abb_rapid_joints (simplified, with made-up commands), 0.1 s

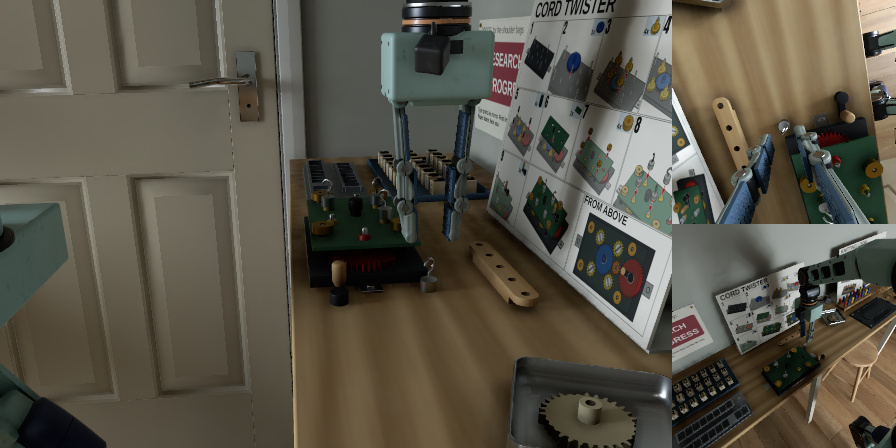R joints -9 28 -18 94 11 59 78, 540 -33 79, 0 1 -100, -100 0 0, 30. Torso joints 283. Base. Camera 401 -610 261, 7 95 -30, 100 -8 -2
MoveAbsJ [-9.4,28.1,-17.9,94.4,10.6,59.1,78.1], v10, fine, tool0;
g_MoveTo 29.8;
Set_torso [283.1];
Set_base [0.0,0.0,0.0];

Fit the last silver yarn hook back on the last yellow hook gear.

MoveAbsJ [-9.5,28.2,-17.9,94.9,10.6,58.4,78.1], v50, fine, tool0;
